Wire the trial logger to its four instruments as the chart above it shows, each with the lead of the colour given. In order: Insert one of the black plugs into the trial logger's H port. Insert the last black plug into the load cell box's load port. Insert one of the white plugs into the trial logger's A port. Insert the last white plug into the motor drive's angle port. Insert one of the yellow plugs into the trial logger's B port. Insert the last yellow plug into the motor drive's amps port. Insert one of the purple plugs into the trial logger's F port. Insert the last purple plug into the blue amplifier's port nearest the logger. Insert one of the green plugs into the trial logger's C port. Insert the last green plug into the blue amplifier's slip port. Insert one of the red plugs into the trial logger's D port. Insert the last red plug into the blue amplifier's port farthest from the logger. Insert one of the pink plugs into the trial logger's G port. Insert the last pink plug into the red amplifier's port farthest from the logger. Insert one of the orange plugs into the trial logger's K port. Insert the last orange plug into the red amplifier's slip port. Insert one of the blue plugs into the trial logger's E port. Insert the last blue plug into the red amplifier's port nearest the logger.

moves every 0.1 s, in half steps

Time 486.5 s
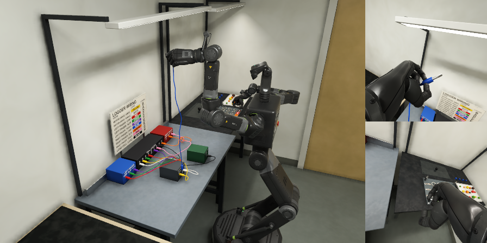C525 R611735806486599490440500580017t517524606i517569608m506543574r490540566l478539560e703693758 L484584593452554569587534535000t518464605i519442607m506455563r490457556l478458551e532645566

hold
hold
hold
Lt502481490i505522482
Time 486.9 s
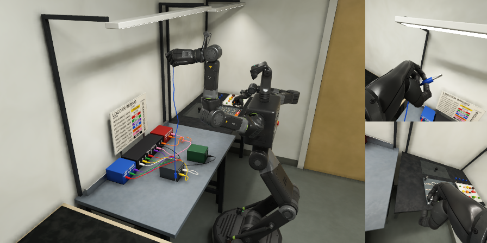C525 R611735806486599490440500580017t517524606i517569608m506543574r490540566l478539560e703693758 L484584593452554569587534535000t518464605i519442607m506455563r490457556l478458551e532645566

hold
hold
hold
hold
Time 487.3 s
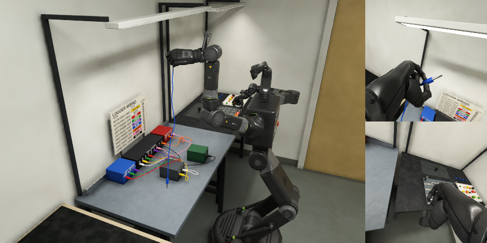C525 R611735806486599490440500580017t517524606i517569608m506543574r490540566l478539560e703693758 L484584593452554569587534535000t518464606i519442607m506455563r490457556l478458551e532645566

hold
hold
hold
hold
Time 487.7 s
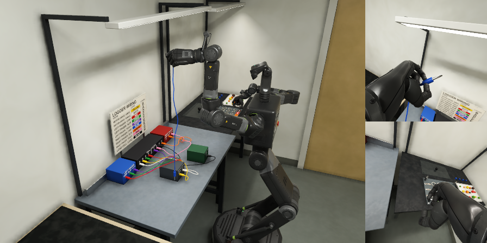C525 R611735806486599490440500580017t517524606i517569608m506543574r490540566l478539560e703693758 L484584593452554569587534535000t518464606i519442607m506455563r490457556l478458551e532645566

hold
hold
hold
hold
